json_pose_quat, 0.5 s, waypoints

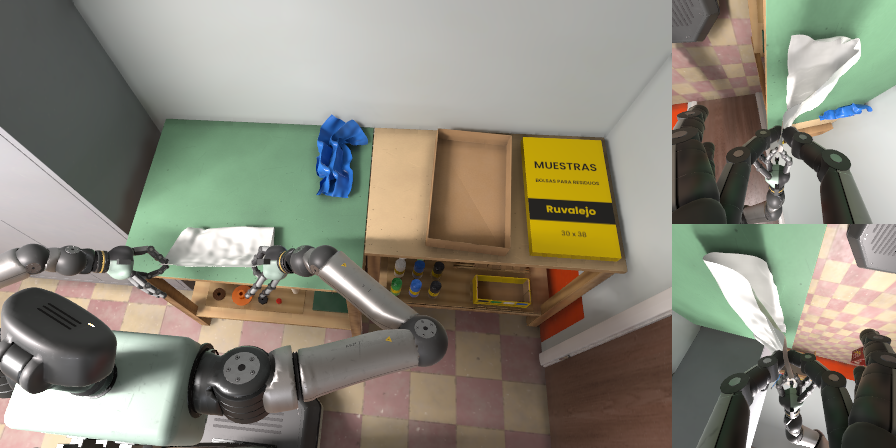R 417 -122 959, 17 72 -68, -95 -6 -30, 0, tips 0 -5 145, 23 88 140, 0 9 148, -23 88 140. L 397 150 957, 26 -69 -67, 95 7 30, 0, tips 0 8 145, 23 -88 140, 0 -7 149, -23 -89 140. Base. Camera 1 -467 2150, 42 10 -90, 10 -99 -6
{"right": {"position": [0.417, -0.122, 0.959], "rotation": [0.361, -0.707, 0.582, 0.179], "gripper": 0.000, "thumb": [0.000, -0.005, 0.145], "index": [0.023, 0.088, 0.140], "middle": [0.000, 0.009, 0.148], "ring": [-0.023, 0.088, 0.140]}, "left": {"position": [0.397, 0.150, 0.957], "rotation": [0.373, 0.664, 0.630, -0.155], "gripper": 0.000, "thumb": [0.000, 0.008, 0.145], "index": [0.023, -0.088, 0.140], "middle": [0.000, -0.007, 0.149], "ring": [-0.023, -0.089, 0.140]}, "base": [0.000, 0.000, 0.000]}

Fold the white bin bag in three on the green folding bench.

{"right": {"position": [0.406, -0.122, 0.921], "rotation": [0.363, -0.707, 0.581, 0.177], "gripper": 0.001, "thumb": [0.000, 0.002, 0.143], "middle": [0.000, -0.001, 0.143]}, "left": {"position": [0.386, 0.151, 0.920], "rotation": [0.375, 0.664, 0.629, -0.153], "thumb": [0.000, 0.002, 0.144], "middle": [0.000, 0.005, 0.144], "ring": [-0.023, -0.088, 0.140]}}
